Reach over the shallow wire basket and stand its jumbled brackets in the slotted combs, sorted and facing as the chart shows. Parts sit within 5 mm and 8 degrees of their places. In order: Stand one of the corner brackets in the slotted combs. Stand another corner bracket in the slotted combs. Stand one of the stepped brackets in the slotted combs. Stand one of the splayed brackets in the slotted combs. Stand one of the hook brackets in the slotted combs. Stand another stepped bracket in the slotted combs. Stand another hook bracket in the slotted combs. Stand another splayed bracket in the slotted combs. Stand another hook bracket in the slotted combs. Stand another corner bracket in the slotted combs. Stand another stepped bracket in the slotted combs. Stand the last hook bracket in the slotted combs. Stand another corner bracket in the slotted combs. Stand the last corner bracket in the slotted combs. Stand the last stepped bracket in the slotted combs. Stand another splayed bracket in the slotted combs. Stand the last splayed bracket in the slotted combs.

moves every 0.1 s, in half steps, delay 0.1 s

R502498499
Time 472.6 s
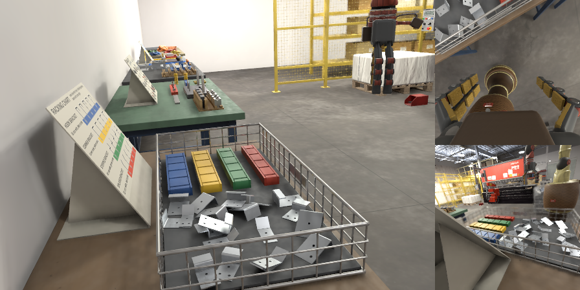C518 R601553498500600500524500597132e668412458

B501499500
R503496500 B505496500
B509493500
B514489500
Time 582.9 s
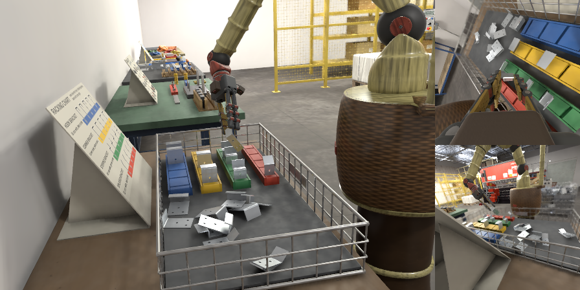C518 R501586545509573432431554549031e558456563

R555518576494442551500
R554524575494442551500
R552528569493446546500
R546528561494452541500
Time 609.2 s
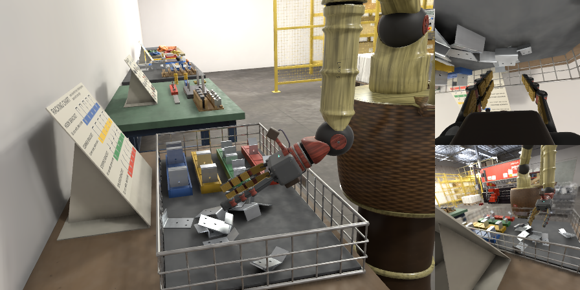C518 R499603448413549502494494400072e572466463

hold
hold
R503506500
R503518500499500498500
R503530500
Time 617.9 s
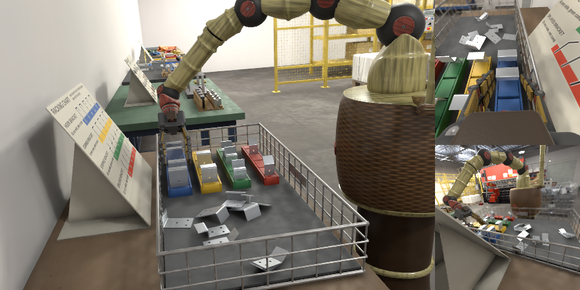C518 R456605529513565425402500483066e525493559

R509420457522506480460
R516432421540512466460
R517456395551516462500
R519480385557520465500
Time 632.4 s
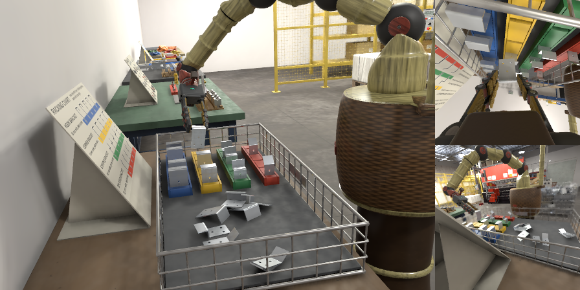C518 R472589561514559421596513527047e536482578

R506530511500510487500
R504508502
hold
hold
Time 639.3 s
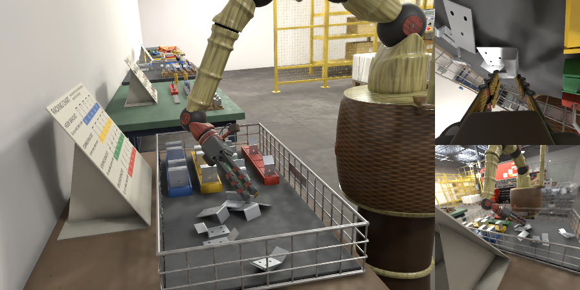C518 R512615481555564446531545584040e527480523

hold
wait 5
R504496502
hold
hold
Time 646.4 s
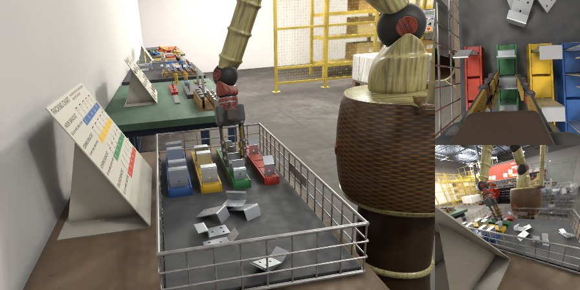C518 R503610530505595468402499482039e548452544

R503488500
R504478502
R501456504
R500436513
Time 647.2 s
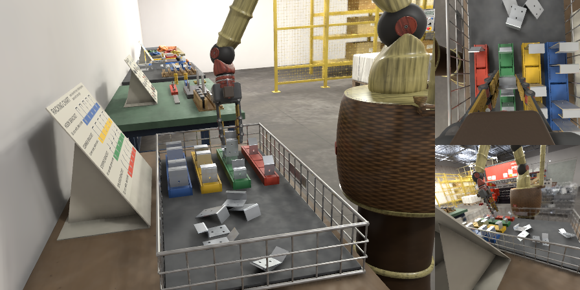C518 R500592540504594467402498482039e556441547

R481458612502500499500
R482484616504500499500
R487518612
R488542601506502501500
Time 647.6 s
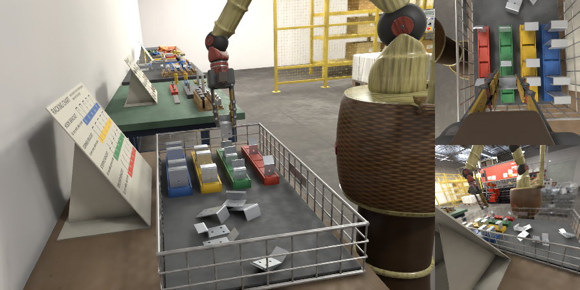C518 R496585563505595468402499482039e558440557

R496562575
R499564547
R501550524503500500500
R501528512
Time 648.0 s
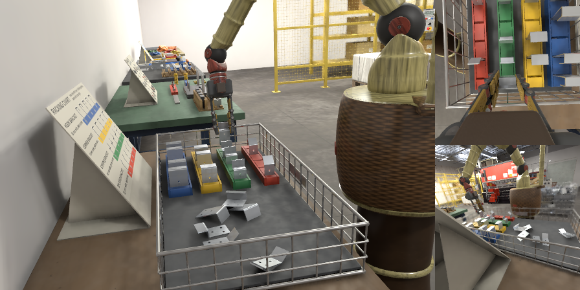C518 R495598577505595469402499483039e553451567

hold
R503500500
R502498499
hold
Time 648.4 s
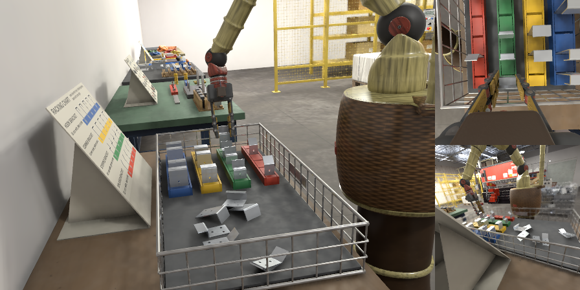C518 R495600578505595470402499483039e552453569

hold
hold
hold
R502496496
hold
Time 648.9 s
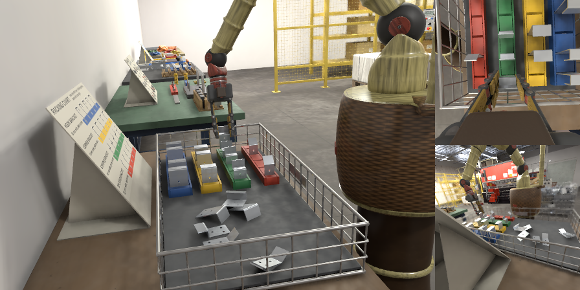C518 R495601578505595470402499483039e552454569

hold
hold
R501504502503500500500
R501512502
R502516499
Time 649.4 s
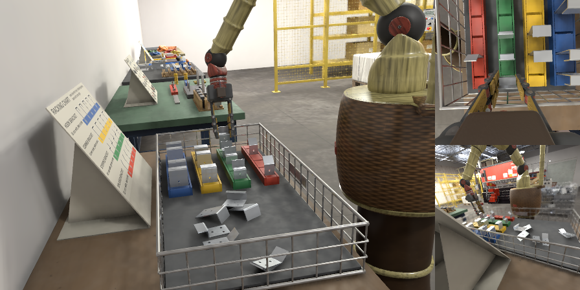C518 R494601578505596471402500483039e552454569

R502518499
R500522500501500502500
R502524499
R502522499
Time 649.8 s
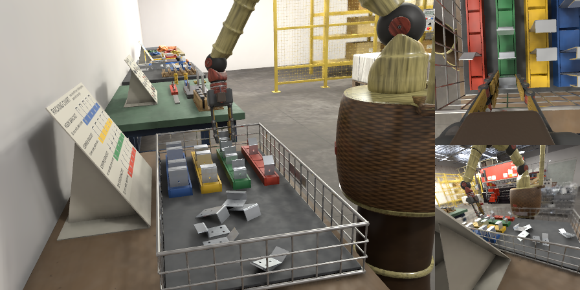C518 R494606578505596471402500482039e550457569

R503516500
R503506500
hold
hold
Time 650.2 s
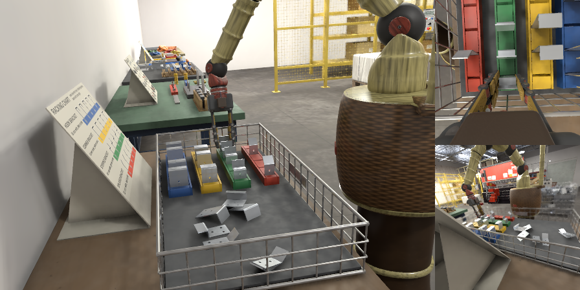C518 R494610578504596471402499483039e549460570

R503498500500500500511
hold
hold
hold
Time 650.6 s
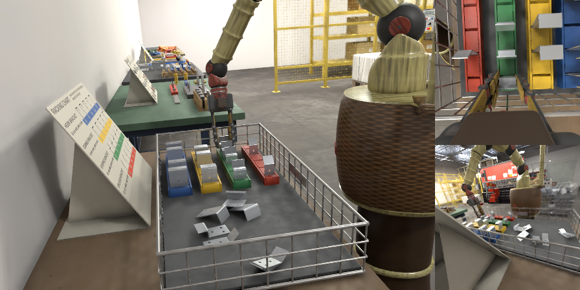C518 R494610578504596471402499482039e549460570

hold
R502496499
hold
hold
hold
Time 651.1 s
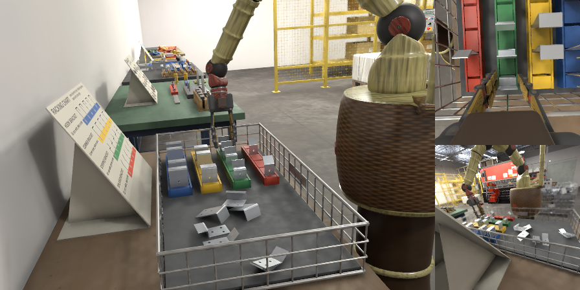C518 R494610578504596471402499483050e549460570

R502488499
R502476499
R500450497500502500500
R503428490499508498522
R504428466494530489500
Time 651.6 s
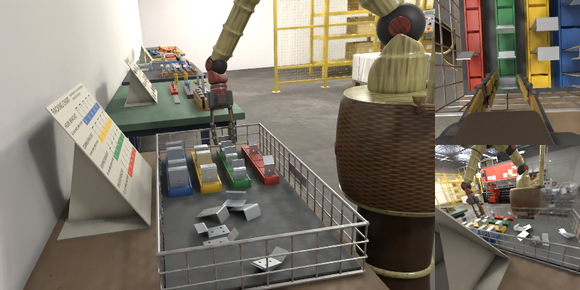C518 R494606578504596471401499483050e551456569

R508444440488552482500
R506466424485566474500
R506480421483570472500
R509488421484570470500
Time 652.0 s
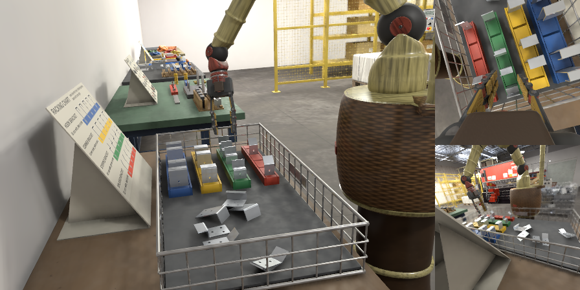C518 R495594567504593464402510516052e554448564

R509488421482570468500
R508486423483570465500
R509488424483570462500
R509490427483568462500
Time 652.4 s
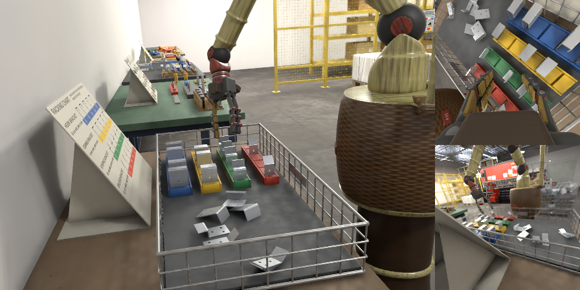C518 R497592551503587452427535559072e554447561

R507492428483566462500
R510494429483564460500
R510496429484564457500
R509498431482564455500
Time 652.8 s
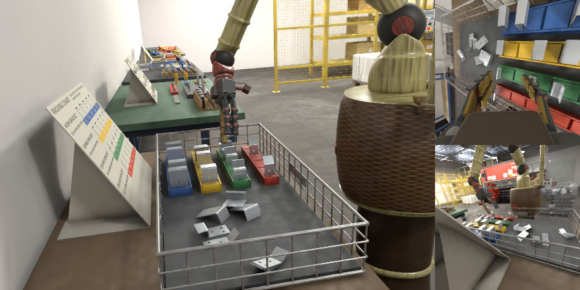C518 R498590535501581442476557579072e553446557

R508498433482562455500
R509498434481562454500
R509498434481562454500
R508500435483560452500
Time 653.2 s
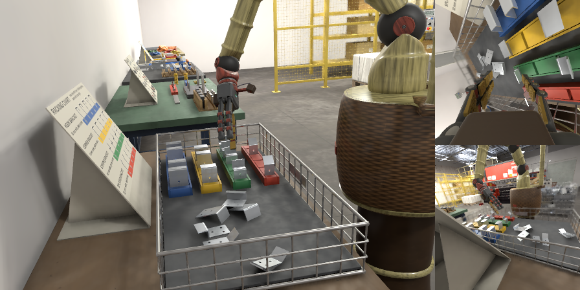C518 R500590521497574433532564570072e551446553

R507504438482558451500
R507516438480558449500
R508530440480558449500
R508540443480556449500
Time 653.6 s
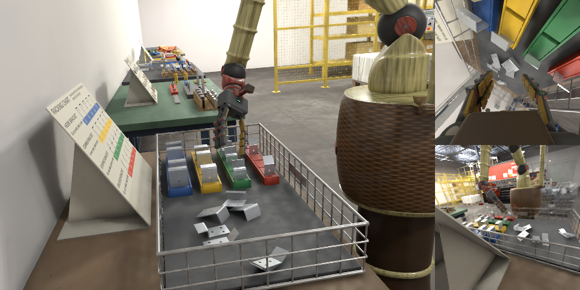C518 R501592507492568427578550538072e548449549

R509544444480554449500
R510542449482552451500
R508538455484546457500
R507528467487534467500
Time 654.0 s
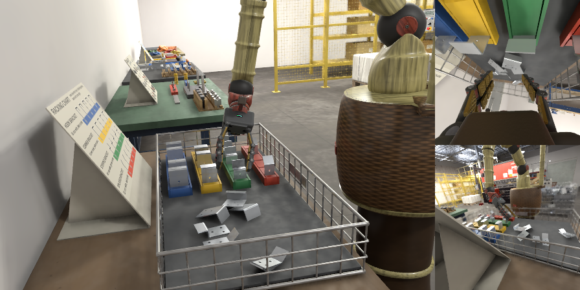C518 R503601495486562423598518497072e542457544

R505516481491522479500
R502504493495512491500
hold
R503498500500500500500
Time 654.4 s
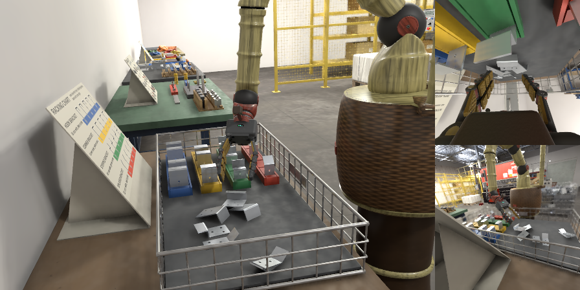C518 R503606490483560422598500479072e539462542

hold
hold
hold
hold
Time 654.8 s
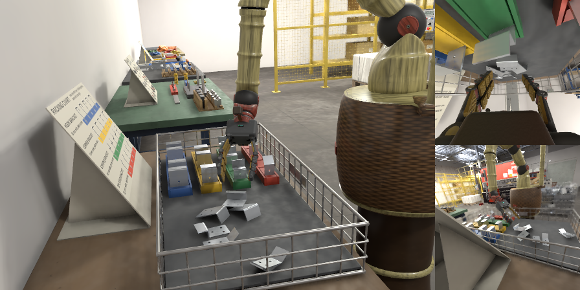C518 R504606490483560422598500479072e539462542

R502496503
R504496505
hold
Re484500500
hold
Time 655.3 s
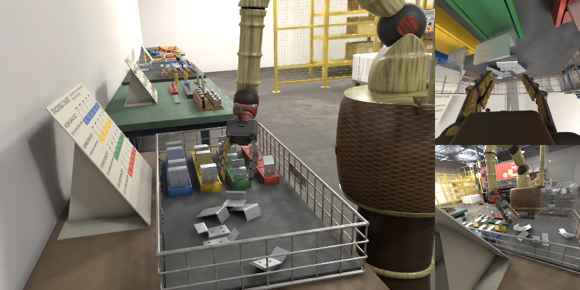C518 R504606490483560422598500479072e539462542

hold
R506496498505496493500
R513496494513492484500
R520496489527486476500
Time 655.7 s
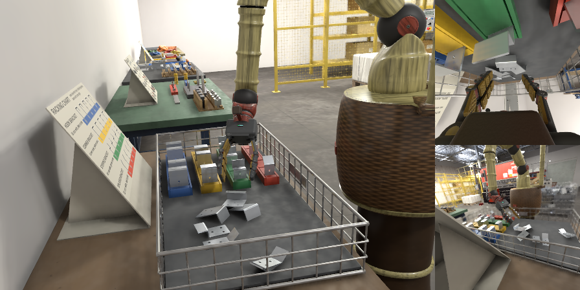C518 R504606490486562423598497481072e538461541

R524498489540484471500
R515498493554488475500
R504500499561492487500
R489498499558498503500
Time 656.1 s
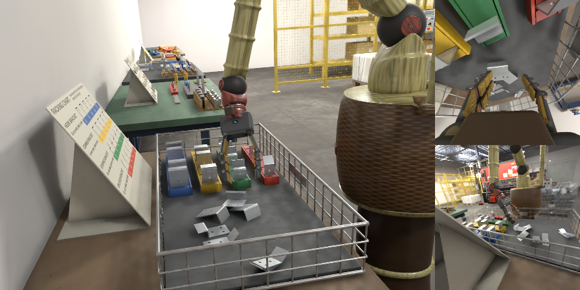C518 R507606488505584446598485486072e541451529

R480498498550502514500
R479496496534504517500
R485496497520502512500
R494498499509502508500
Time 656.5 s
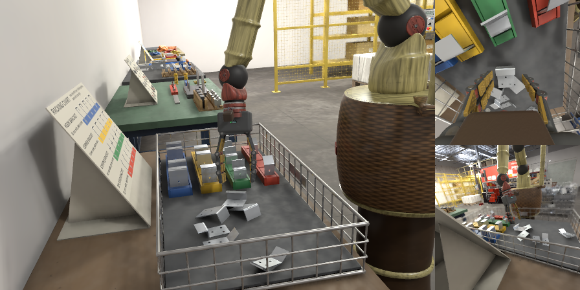C518 R503606487497596474598498481072e546443515

R500498500
hold
hold
R504508502508498497500
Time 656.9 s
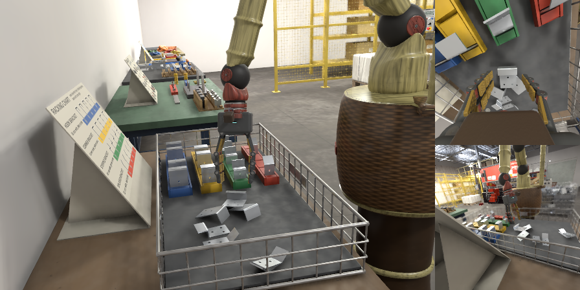C518 R502606487494597476598501481072e547442512

R501520502515498496500
R501532502513498497500
R503534500
R504532502503500500500
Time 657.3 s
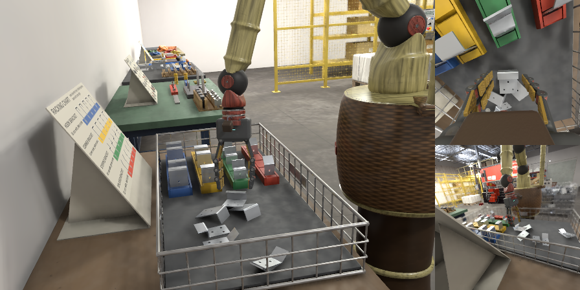C518 R502611487497599484598500482072e544445509

R502526503501500502460
R504520502501500502460
R504510502498500501460
R501502502
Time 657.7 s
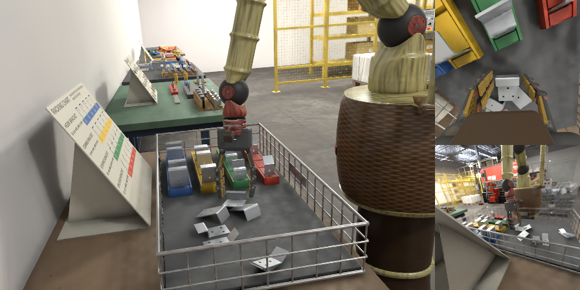C518 R502617487496599485598501482071e541450507

R501498502500500500460
R503496500500500500460
R503496500500500500460
R503498500500500500490
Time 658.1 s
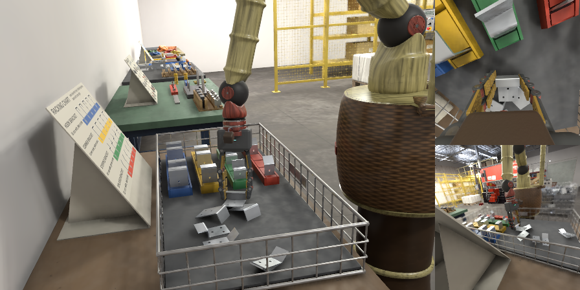C518 R502618487496599484598501482055e541451507

R503498500500500500490
R504496502498500501490
hold
hold
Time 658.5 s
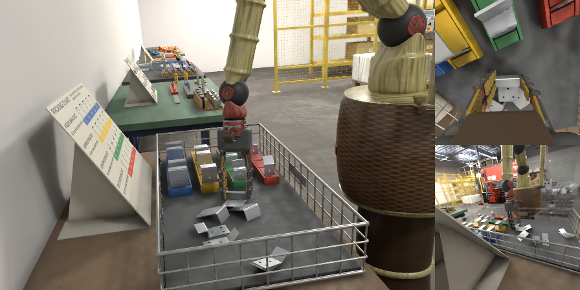C518 R502618487496599484598501482055e541451507

R501496502
hold
hold
hold
R504488502
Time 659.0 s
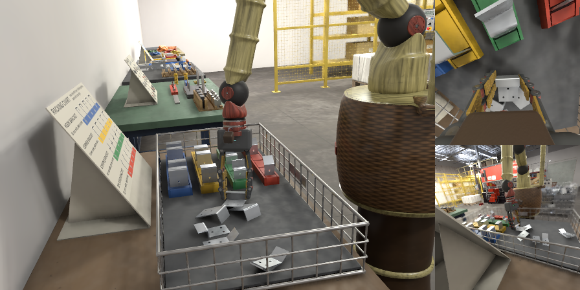C518 R502618487496599484598501482055e541451507

R507478502503498500500
R519458505506494498500
R533446507509488495500
R549456510515480496500
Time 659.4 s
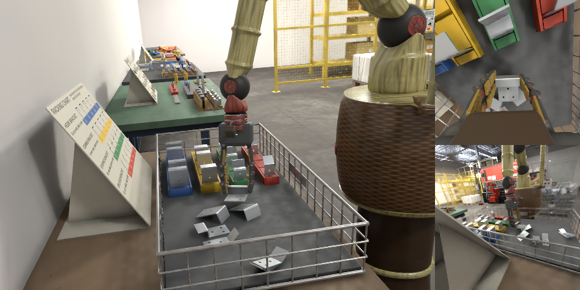C518 R504612487497599487599501485055e543447507

R560476514519476495500
R561498516520474497500
R555510515520472499500
R550528514518474501500
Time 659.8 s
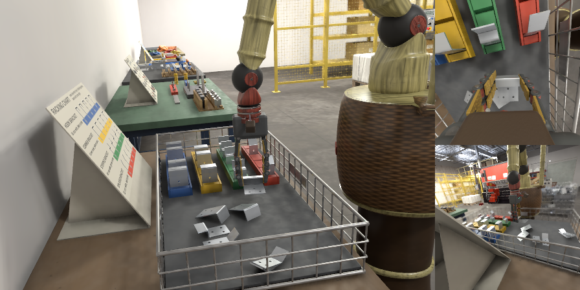C518 R516608490501600499600499503055e549440503

R541540513515478503500
R527538509510484503500
R515524503504492502500
R508510501
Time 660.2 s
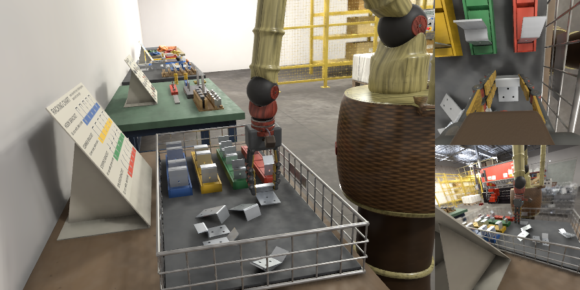C518 R522616491499600508599500517055e548445497

hold
hold
R501498502500498500515
R501498502
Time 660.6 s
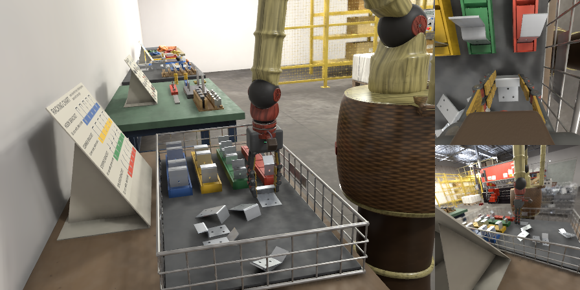C518 R523617491499600508598500518055e548446496

hold
hold
hold
hold
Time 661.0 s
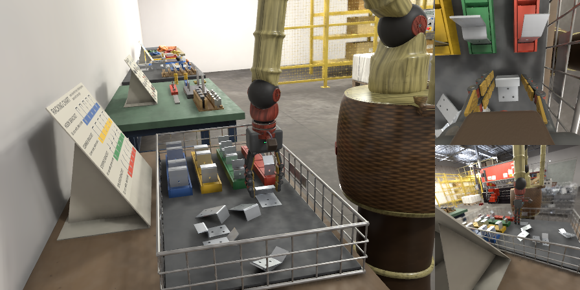C518 R523617491499600508598500518070e548447496

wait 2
R504490502
R504478505
R507460512502502496500
R511448520503502488500
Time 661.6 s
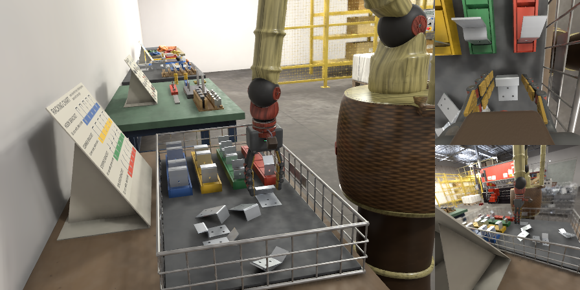C518 R523616492499600508598500518070e549445497

R515454526499502480500
R522470528496504472500
R524484524489504470500
R522490515482504471500
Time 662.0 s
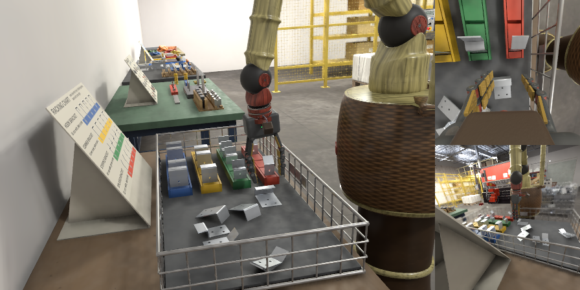C518 R526607497512599509598487516070e550439502

R522492508473504475500
R518492501465504479500
R511492494459504487500
R501494489454506493500
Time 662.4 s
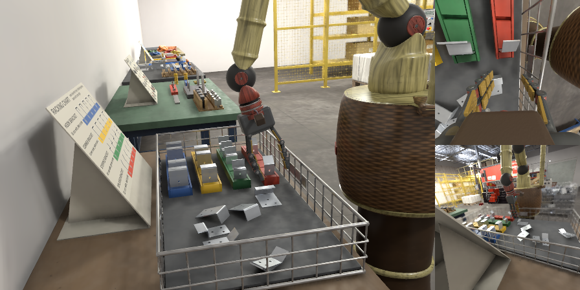C518 R530606499530595491594472518070e546441513

R490494487451508503500
R483494488449510513500
R475496491451510521500
R471496495456510525500
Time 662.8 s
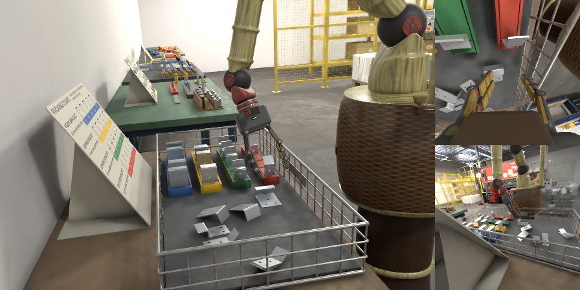C518 R528605496528587459595479522070e542445526

R475496497469510522500
R483498501481508518500
R493498501
hold
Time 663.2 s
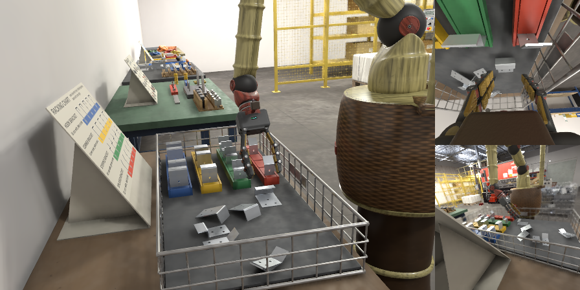C518 R523605495513578438598499519070e540450536

hold
hold
R504508502
R503520500
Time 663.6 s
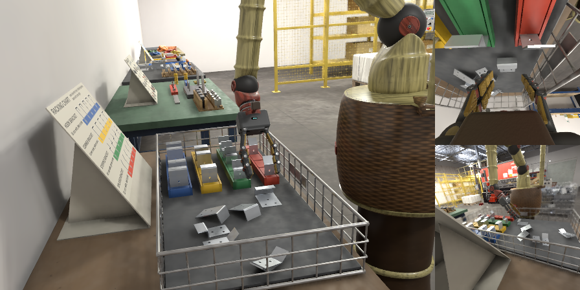C518 R523605495512577437598500519070e540450537

R503530500
R501532502
R501530502
R503526500498502501460
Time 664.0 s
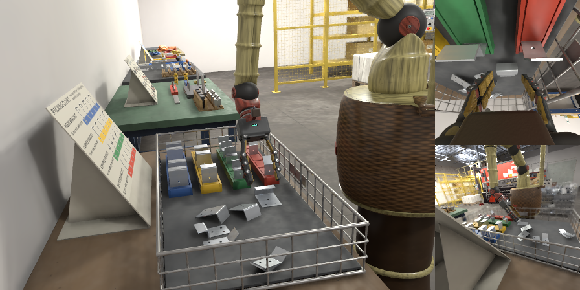C518 R523611495512577437598500519070e537455537

R503518500500502503460
R504510502501500502460
R501502502
Re482506504
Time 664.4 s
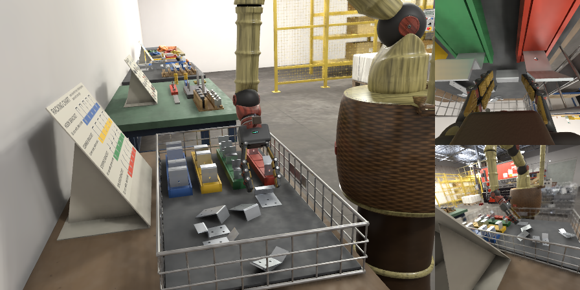C518 R523616495511577437598501518070e535460537

Re484506502
R503498500500500500460
R503498500500500500460
R503498500500500500490
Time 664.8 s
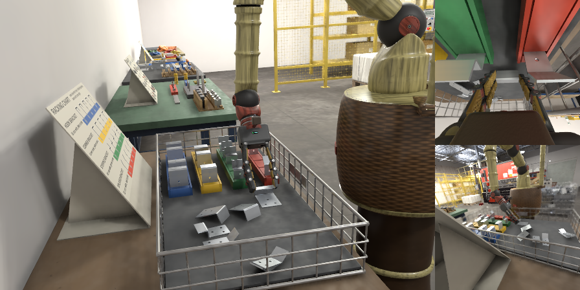C518 R523616495512577437598500519056e534460537

R503498500500500500490
R504498502500500500490
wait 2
R503490500
R501478502498498501500
